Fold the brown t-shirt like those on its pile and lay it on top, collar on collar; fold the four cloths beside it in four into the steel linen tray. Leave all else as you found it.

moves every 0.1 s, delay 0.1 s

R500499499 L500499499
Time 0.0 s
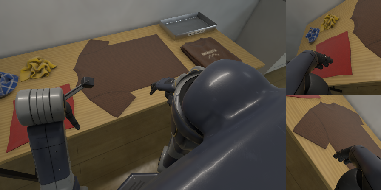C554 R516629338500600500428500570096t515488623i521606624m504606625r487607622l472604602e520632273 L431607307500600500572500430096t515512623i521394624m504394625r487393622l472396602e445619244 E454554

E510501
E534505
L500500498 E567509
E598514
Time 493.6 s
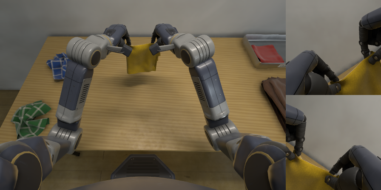C560 R506597365469587539483455587000t519540624i516555626m506545563r490542556l478542551e566620279 L480597365531586540483546413000t515464624i517449626m506455563r490457556l478458551e432622277 E500560

L501499499 B501435500
B501433500
B501430500
B501429500
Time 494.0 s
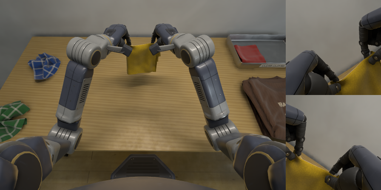C560 R506597365469587539483455587000t519540624i516555626m506545563r490542556l478542551e566620279 L481597365531586540483546413000t515464624i517449626m506455563r490457556l478458551e433622277 E500560

B501428500
B501427499
B501427499
B501427500
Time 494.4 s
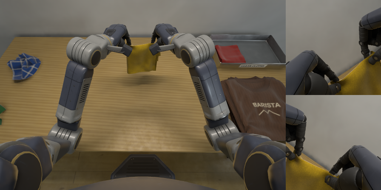C560 R506597365469587539483455587000t519540624i516555626m506545563r490542556l478542551e566620279 L481597365530586540483546413000t515464624i517449626m506455563r490457556l478458551e432622277 E500560

B501426500
B501426500
B501427500
B501428499
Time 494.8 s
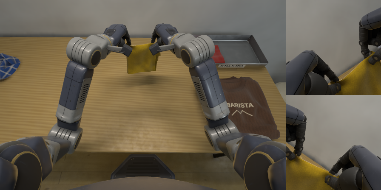C560 R506597365469587539483455587000t519540624i516555626m506545563r490542556l478542551e566620279 L480597365530586540483546413000t515464624i517449626m506455563r490457556l478458551e432622277 E500560

B501429499
B501430500
B501432500
B501434500
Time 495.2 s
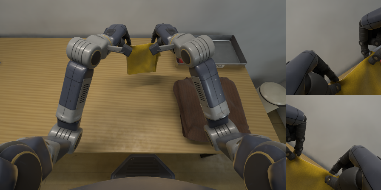C560 R506597365469587539483455587000t519540624i516555626m506545563r490542556l478542551e565620279 L480597365530586540483546413000t515464624i517449626m506455563r490457556l478458551e432622277 E500560

B501436500
B501438500
B501440499
B501443499
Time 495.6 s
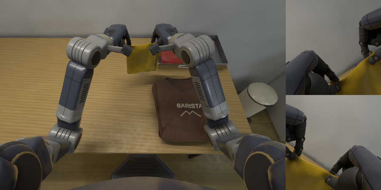C560 R506597365469587539483455587000t519540624i516555626m506545563r490542556l478542551e565620279 L480597365530586540483546413000t515464624i517449626m506455563r490457556l478458551e431622277 E500560

B500447500
B500450500
B501453500
B501457500
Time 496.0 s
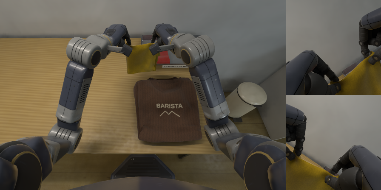C560 R506597365469587539483455587000t519540624i516555626m506545563r490542556l478542551e564620279 L480597365530586540483546413000t515464624i517449626m506455563r490457556l478458551e430622278 E500560

B501461500
B500465500
B500469500
B500473500
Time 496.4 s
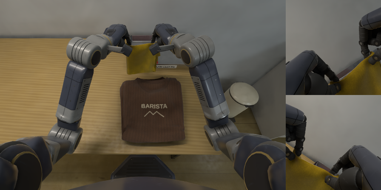C560 R506597365469587539483455587000t519540624i516555626m506545563r490542556l478542551e563620279 L480597365530586540483546413000t515464624i517449626m506455563r490457556l478458551e429622277 E500560

B501477500
B501481500
B500486499
B500490500
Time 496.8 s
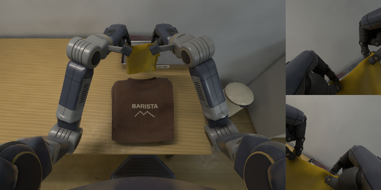C560 R506597365469587539483455587000t519540624i516555626m506545563r490542556l478542551e562620279 L480597365530586540483546413000t515464624i517449626m506455563r490457556l478458551e428622277 E500560

hold
hold
hold
hold
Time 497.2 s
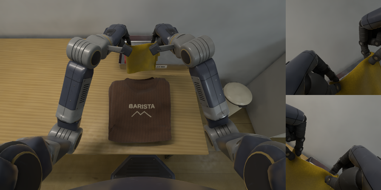C560 R506597365469587539483455587000t519540624i516555626m506545563r490542556l478542551e562620279 L480597365530586540483546413000t515464624i517449626m506455563r490457556l478458551e428622277 E500560

hold
hold
hold
hold
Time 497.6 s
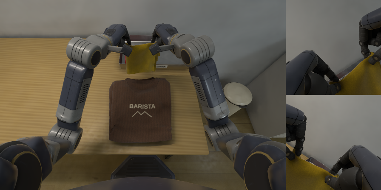C560 R506597365469587539483455587000t519540624i516555626m506545563r490542556l478542551e562620279 L480597365530586540483546413000t515464624i517449626m506455563r490457556l478458551e428622277 E500560

hold
hold
hold
hold
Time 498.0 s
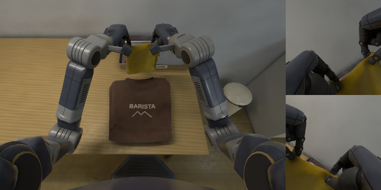C560 R506597365469587539483455587000t519540624i516555626m506545563r490542556l478542551e562620279 L480597365530586540483546413000t515464624i517449626m506455563r490457556l478458551e428622277 E500560

hold
hold
hold
hold
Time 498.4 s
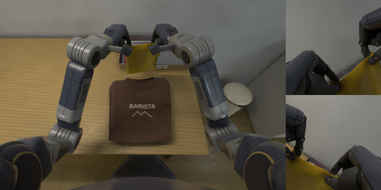C560 R506597365469587539483455587000t519540624i516555626m506545563r490542556l478542551e562620279 L480597365530586540483546413000t515464624i517449626m506455563r490457556l478458551e428622277 E500560

hold
R500499499e501502505 L500499499e499502505
Re501504509 L500498499e498504509
R500498499e501505511 Le498506512
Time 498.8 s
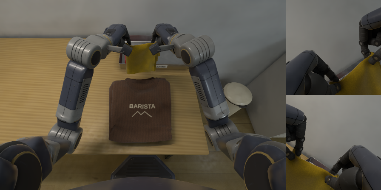C560 R506596365469587539483455587000t519540624i516555626m506545563r490542556l478542551e562620281 L480596365530586540483546413000t515464624i517449626m506455563r490457556l478458551e428621279 E500560

Re502506513 Le498506513
Re502507515 Le498508515
Re502508516 Le498508516
Re501508517 Le498508517
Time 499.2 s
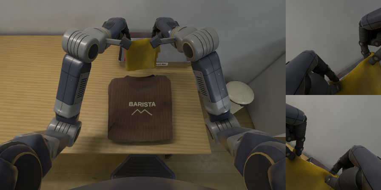C560 R506589365469587539483455587000t519540624i516555626m506545563r490542556l478542551e563617286 L480589365530586540483546413000t515464624i517449626m506455563r490457556l478458551e427618285 E500560

Re501507517 Le498507518
Re501507517 Le498507517
Re501506516 Le498507517
Re500506515 Le499506516
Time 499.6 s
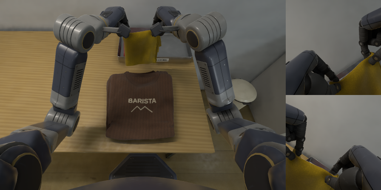C560 R506580365469587539483455587000t519540624i516555626m506545563r490542556l478542551e563611293 L480580365530586540483547413000t515464624i517449626m506455563r490457556l478458551e427613292 E500560

Re500505513 Le499505514
Re500504511 L500500499e500505511
R500500499e500504509 Le500504509
Re500503506 Le500503507
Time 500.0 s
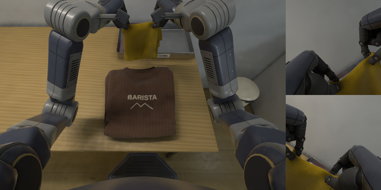C560 R506573365469587539483454587000t519540624i516555626m506545563r490542556l478542551e563606298 L481573365531586540483546413000t515464624i517449626m506455563r490457556l478458551e426607297 E500560

hold
hold
hold
hold
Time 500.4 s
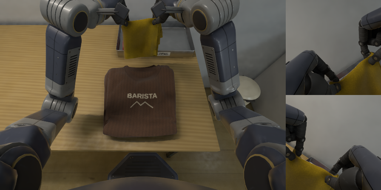C560 R506571365469587539483455587000t519540624i516555626m506545563r490542556l478542551e563604299 L481571365530586540483546413000t515464624i517449626m506455563r490457556l478458551e426606298 E500560

hold
R504501504501500500500 L503501504501500500500
R507501509502500500500 L506501509502500500500
R511502516503500500500 L510502516504500500500
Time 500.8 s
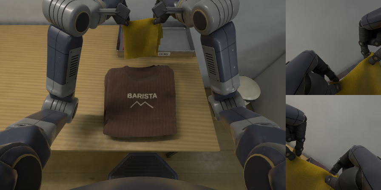C560 R507572367469586540483453587000t519540624i516555626m506545563r490542556l478542551e564605299 L482572367530586541483548414000t515464624i517449626m506455563r490457556l478458551e427606298 E500560

R514503521505501500500 L513503521505500500500
R516505524506501500500 L516505525505501500500
R517505527506501500500 L517505527506501500500
R517506528506500500500 L516506528506500500500i508539475
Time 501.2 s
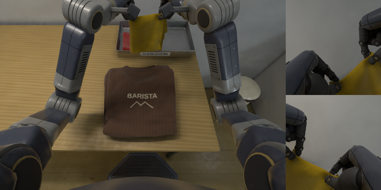C560 R514574378470583547483447583000t519540624i516555626m506545563r490542556l478542551e566606296 L488574378531583547482554418000t515463624i517449626m506455563r490457556l478458551e430606299 E500560

R516507527506500500500 L516507528506500500500
R516508527506501500500 L516507528507501500500
R515508527506501500500 L515508528507501499500
R515508527507501500500 L514509528507500499500
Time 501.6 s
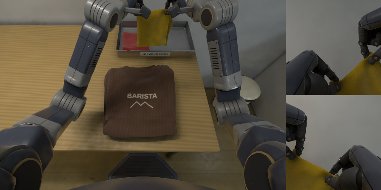C560 R521577391470579553483441579000t519540624i516555626m506545563r490542556l478542551e567607294 L495577391531578553481560423000t515463624i517448626m506455563r490457556l478458551e434605301 E500560

R515509528507501500500 L514509528507500500500
R514510527506501500500 L514509528506500500500
R514510527506500500500 L514510528506500500500
R513510527506500500500 L512511527506500499500
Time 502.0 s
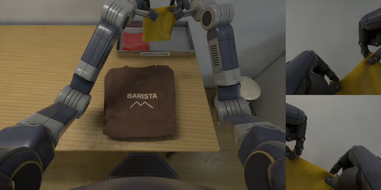C560 R527581404470574560483434573000t519541624i516555626m506545563r490542556l478542551e568607294 L502582404531574560481567428000t515463624i517448626m506455563r490457556l478458551e438603303 E500560

R512512527505500500500 L512512527506500499500
R511514527505500500500 L512513527506500500500
R512514527505500500500e506491508 L511514527506500500500
R511515526506500500500e506490509 L511515528505500499500
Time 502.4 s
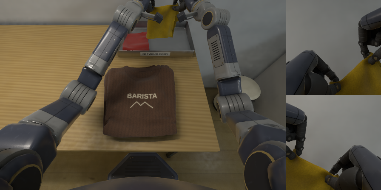C560 R532587416470570565483429568000t519541624i516555626m506545563r490542556l478542551e570603297 L507587416532569565481572433000t515463624i517448626m506455563r490457556l478458551e443599306 E500560

R511516526506501500500 L511515527505500499500
R510516524505501500500 L509514525505499500500
R509514521504500500500 L507514521505499500500
R506510515503501500500 L506511515504500499500
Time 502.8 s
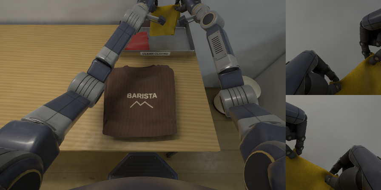C560 R537594428470565570483424563000t520541624i516555626m506545563r490542556l478542551e570598301 L511594428531564570481576438000t515463624i517448626m506455563r490457556l478458551e453593308 E500560

R504507510503501500500 L504508510
R501503504 L501503505501500500500
L499500500
hold
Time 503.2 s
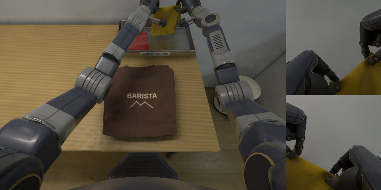C560 R539596431471563572484423562000t520541624i516555626m506545563r490542556l478542551e567598303 L513596431532563571481577440000t515463624i517448626m506455563r490457556l478458551e457590309 E500560

hold
hold
hold
R499498498
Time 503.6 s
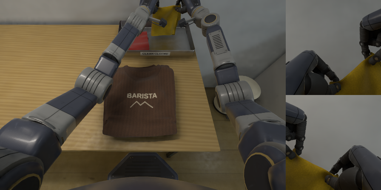C560 R538596431471563572484423562000t520541624i516555626m506545563r490542556l478542551e567598303 L513596431532563571481577440000t515463624i517448626m506455563r490457556l478458551e457590309 E500560

R498497497 L498498498
hold
hold
L498499498
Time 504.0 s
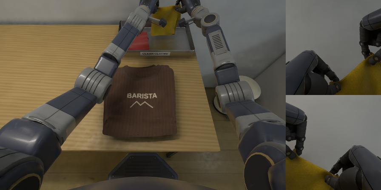C560 R538596431471563572484423562000t520541624i516555626m506545563r490542556l478542551e567598303 L513596431532563571481577440000t515463624i517448626m506455563r490457556l478458551e457590309 E500560

hold
hold
hold
hold
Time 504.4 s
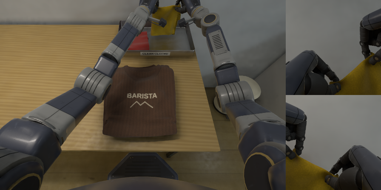C560 R538596431471563572484423562000t520541624i516555626m506545563r490542556l478542551e567598303 L512596431532563571481577440000t515463624i517448626m506455563r490457556l478458551e457590309 E500560

hold
hold
hold
hold
R501503498 L500503498
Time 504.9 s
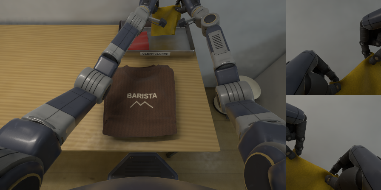C560 R538596431471563572484423562000t520541624i516555626m506545563r490542556l478542551e567598303 L512596431532563571481577440000t515463624i517448626m506455563r490457556l478458551e457590309 E500560

R502508498 L501508498
R501511498 L501512498
R501512497 L500513497
R501510490499500500500 L500510490
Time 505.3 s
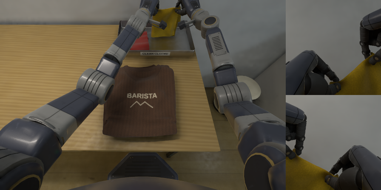C560 R539600431471563572484423562000t520541624i516555626m506545563r490542556l478542551e565600302 L513600431532563571481577440000t515463624i517448626m506455563r490457556l478458551e460591308 E500560

R500507483498500500500 L499507483498500500500
R500505478497500500500 L498505478497500500500
R499505475496500500500e518509484 L498506476497500500500
R499506476495500500500 L498508477495500500500
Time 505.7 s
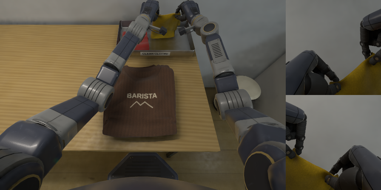C560 R539604424471566569484425564000t520541624i516555626m506545563r490542556l478542551e571605295 L513604424532565569481576437000t515463624i517448626m506455563r490457556l478458551e456601303 E500560

R499508479494500500500 L499508479494500500500e487512493
R499509480494500500500 L499510480494500500500e488510494
R499510481494500500500 L499511481494500500500
R499511482493500500500 L499511481493500500500
